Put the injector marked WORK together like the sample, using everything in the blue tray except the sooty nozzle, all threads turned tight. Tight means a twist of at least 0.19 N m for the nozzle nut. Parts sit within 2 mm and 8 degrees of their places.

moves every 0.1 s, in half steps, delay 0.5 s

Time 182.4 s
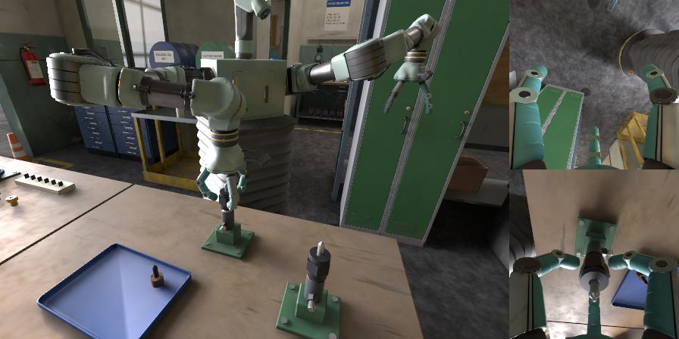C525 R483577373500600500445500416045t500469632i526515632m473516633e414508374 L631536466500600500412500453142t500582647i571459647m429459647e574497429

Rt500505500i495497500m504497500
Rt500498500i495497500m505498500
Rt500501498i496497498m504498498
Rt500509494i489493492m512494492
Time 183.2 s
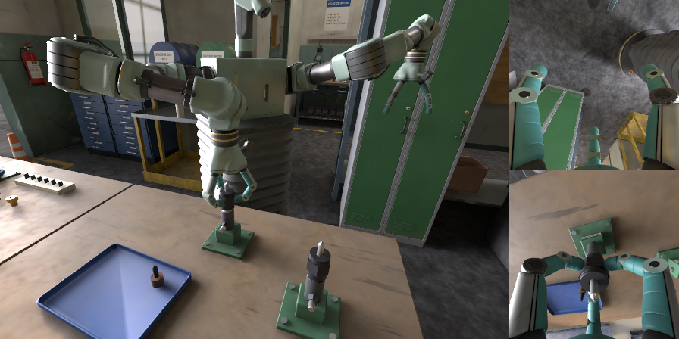C525 R483576373500600500545500410033t500475633i521512633m478512633e415502374 L631536466500600500412500453142t500582647i571459647m429459647e575497429

R499494501500616500500t500511494m513491491
R499494501500642500500t500510495i486493491
R499494501499652501500m512492492
R500496503499656501500i487493492m511492493
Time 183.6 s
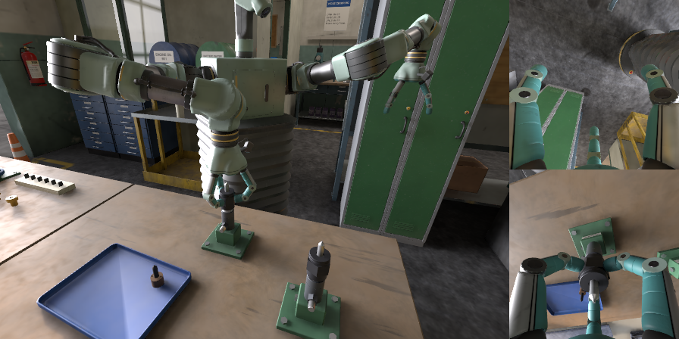C525 R483577373500600500544500410030t500477632i520511632m480512631e415502374 L631536466500600500412500453142t500582647i571459647m429459647e575497429

R500496503497656500500t500509495i488494492
R500496503499656499500m511492493
R500496503499656499500i488494493m510492493
R500496503500656500500
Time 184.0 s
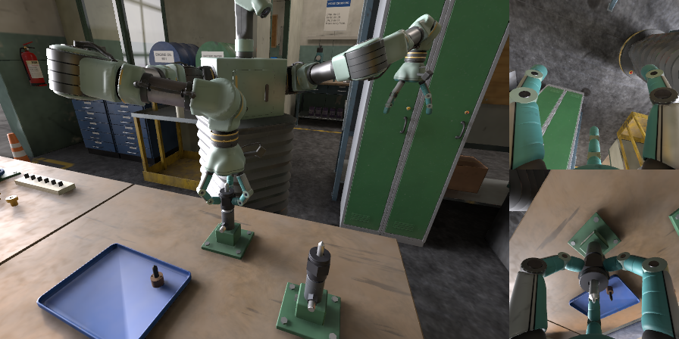C525 R483577373500600501484501401030t500476632i520511632m480511631e414504374 L631536466500600500412500453142t500582647i571459647m429459647e575497429

R498496504500656500500
R498496504500656500500
R498496504500656500500
R500496503500656500500e506524498
